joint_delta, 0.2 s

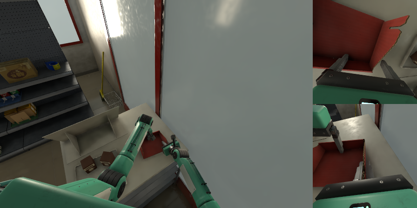R joints 12 -4 -28 64 29 -24 147, 615 62 18, 63 53 -57, 66 -75 2, 7. L joints 22 -3 -6 65 -10 -96 47, 585 221 31, -12 17 -98, -63 75 21, 102. Torso joints 910. Base. Head 12 44. Camera 134 18 865, 70 15 -70, 21 -98 0

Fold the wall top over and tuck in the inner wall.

R504510487498520493491493 L551487471423460467520495 B500500500
